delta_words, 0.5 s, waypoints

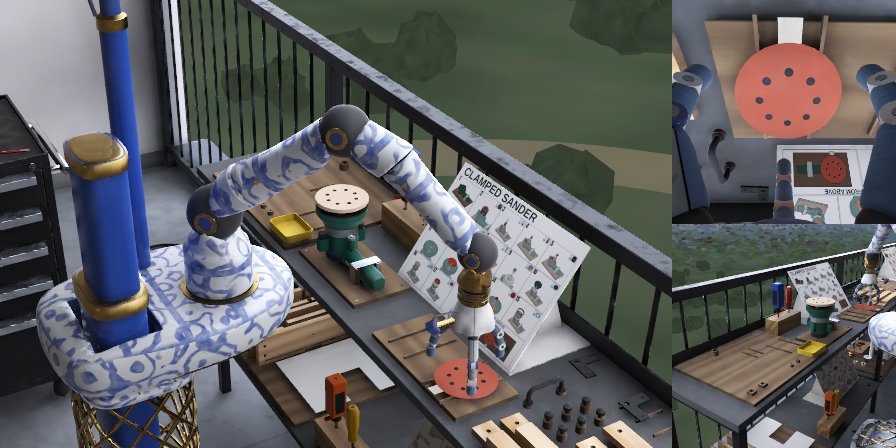R 254 1235 1593, -1 100 0, 1 0 100, 137, tips 0 -76 147, 66 38 147, -66 38 147. Base. Camera 1298, 0 50 86, 100 0 0

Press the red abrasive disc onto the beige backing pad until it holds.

R right 2 down 33 away 7 tipaway 0 close 1t500500500i500500500m500500500 B500500500
